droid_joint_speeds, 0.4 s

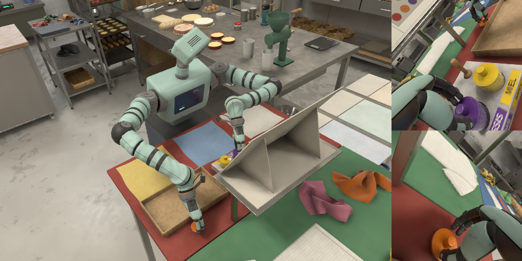R joints 106 72 -104 81 -121 55 -132, 678 -362 869, 0 0 -100, 95 -31 0, 34, tips 13 16 104, 20 63 105, 5 63 105. L joints 94 44 -64 114 86 -98 99, 513 -4 918, 0 0 -100, -93 38 0, 32, tips 13 -17 105, 20 -62 106, 5 -61 105. Torso joints 153. Base. Camera 1230 -691 1828, -66 43 -62, 59 80 -7

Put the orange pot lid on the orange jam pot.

[0.00, 0.00, 0.00, 0.00, 0.00, 0.00, 0.00, 0.57, 0.000, 0.000, 0.000, 0.000, 0.000, 0.000, 0.000, 0.000, 0.000, 0.07, 0.03, 0.03, 0.00, 0.10, -0.03, 0.01, 0.57, 0.000, 0.000, 0.000, 0.000, 0.000, 0.000, 0.000, 0.000, 0.000, 0.000, 0.000, 0.000, 0.000]
